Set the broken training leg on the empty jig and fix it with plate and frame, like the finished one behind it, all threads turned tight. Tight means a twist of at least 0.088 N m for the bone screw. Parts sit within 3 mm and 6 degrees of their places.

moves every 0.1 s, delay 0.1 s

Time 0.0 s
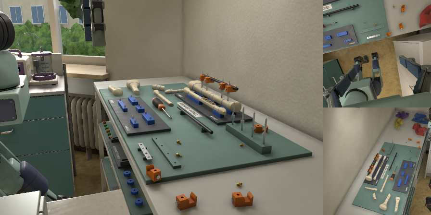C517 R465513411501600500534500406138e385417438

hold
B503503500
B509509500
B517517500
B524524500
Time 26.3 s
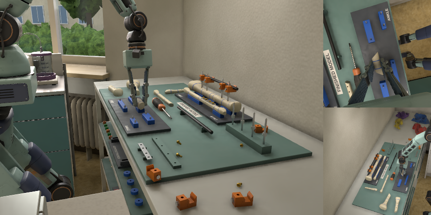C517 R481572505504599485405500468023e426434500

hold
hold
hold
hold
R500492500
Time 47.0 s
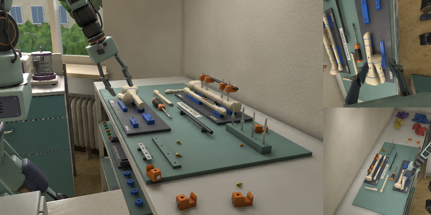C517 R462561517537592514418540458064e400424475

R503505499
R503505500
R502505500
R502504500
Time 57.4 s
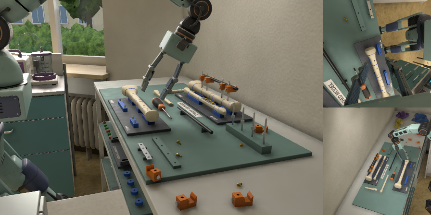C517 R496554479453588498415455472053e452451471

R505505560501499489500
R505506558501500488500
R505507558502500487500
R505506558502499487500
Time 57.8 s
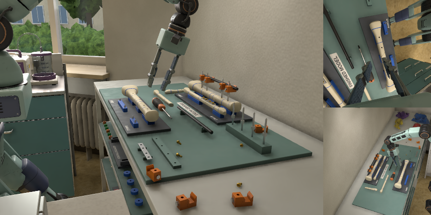C517 R498555505468595498410469471040e446449481

R505506558501499487500
R505507559501499488500
R505508558501500489500
R505510556501500489500
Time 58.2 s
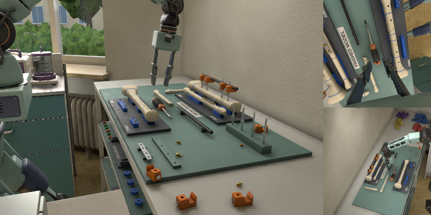C517 R499558531486599499406486469040e440452492

R504512550501500491500
R503514540501499494500
R503515525
R501513512501500498500
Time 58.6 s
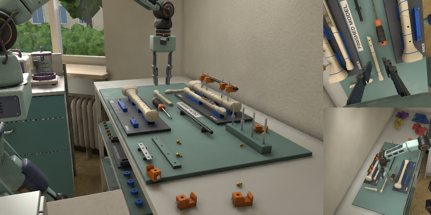C517 R501563553498600500405498469040e437460504

R501508504
hold
hold
hold
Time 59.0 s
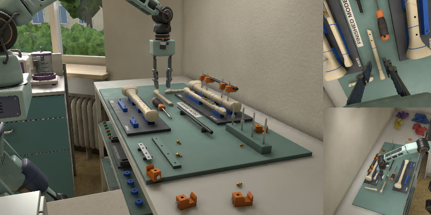C517 R501567556500600501405500469040e438463506

hold
hold
hold
R499508500
R499516501
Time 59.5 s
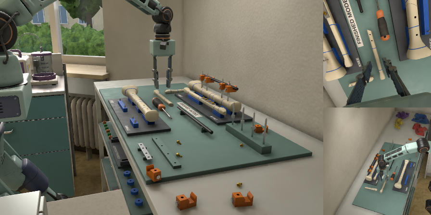C517 R501567556500600501405500469040e438463505

R499524501
R500525501
R499521500
R500513500500500500500
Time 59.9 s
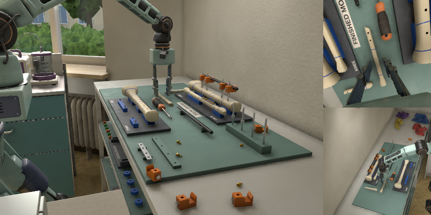C517 R501577556500600501405500469040e439467507

R500506500
hold
hold
R500500500500500500467
R500500500
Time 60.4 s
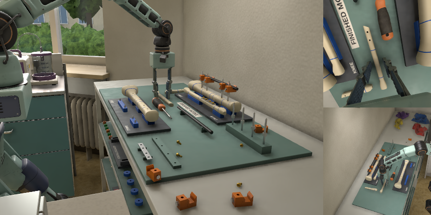C517 R501580557500600501405500469040e440469508

hold
hold
hold
hold
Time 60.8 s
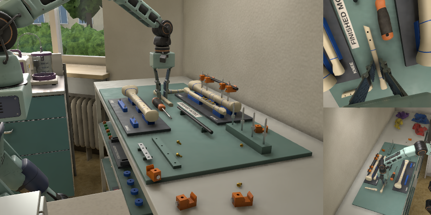C517 R501580557500600501405500469015e440469508

hold
hold
R499489500
R498477498
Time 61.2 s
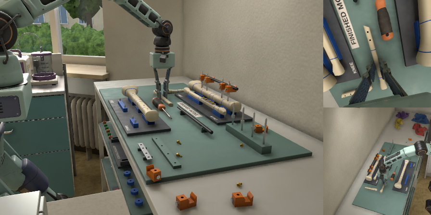C517 R501580557500600501405500469015e440469508

R492464491
R485458483
R474461472
R464471462
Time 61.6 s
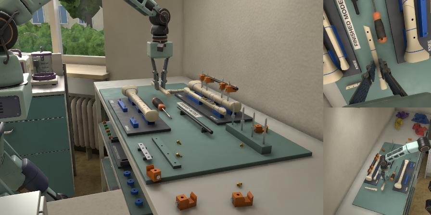C517 R497566553500600501405501469015e435457504

R459482456
R457489454
R457495454
R458501454
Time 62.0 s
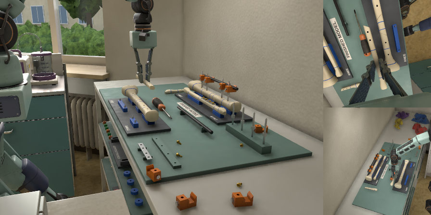C517 R481557535501600502405501469015e421437491

R463512459
R472521469
R483523482
R492518492
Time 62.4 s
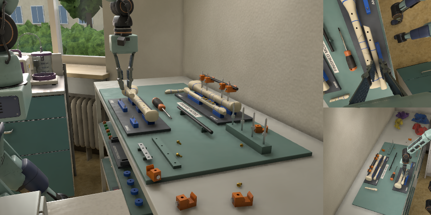C517 R465561517500600501405501469015e414429481

R498510498
hold
hold
hold
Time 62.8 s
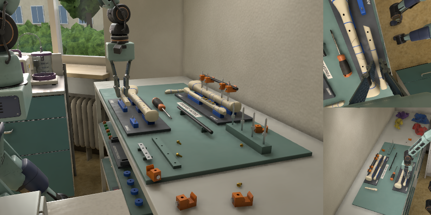C517 R463566515500600500405500469015e415430483

R500500500
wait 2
R500501500
R500503500
R500504500
R500504500
R500504500
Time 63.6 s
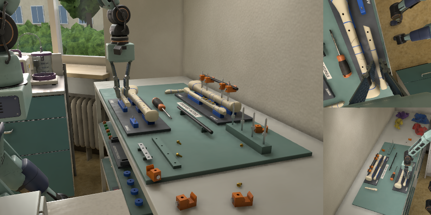C517 R463567515500600500405500469015e415431483

R500505500
R501505500
R500504500
R500504500
